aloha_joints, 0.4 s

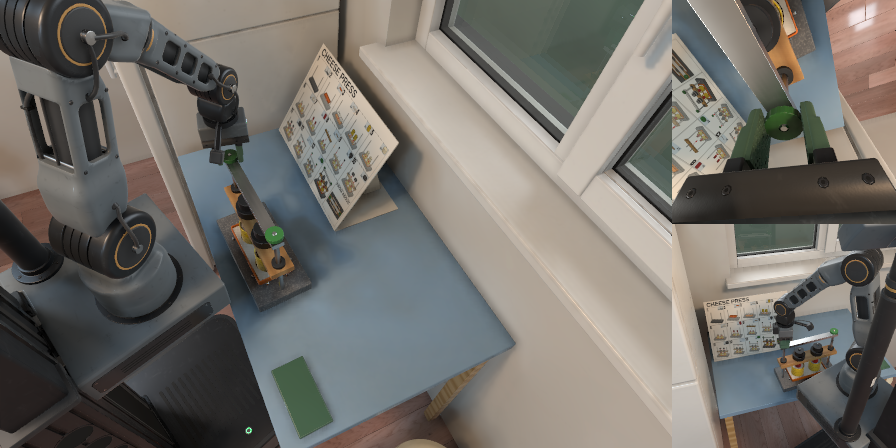R joints -23 9 132 0 39 142, 360 130 256, 0 0 -100, -88 48 0, 33. Torso joints 572. Base. Camera 44 -526 965, 42 41 -81, 74 -68 3
[-0.407, 0.154, 2.295, 0.004, 0.688, 2.479, 0.36, 0.572, 0.000, 0.000, 0.000]

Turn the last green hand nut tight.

[-0.406, 0.153, 2.298, 0.001, 0.687, 2.895, 0.00, 0.572, 0.000, 0.000, 0.000]
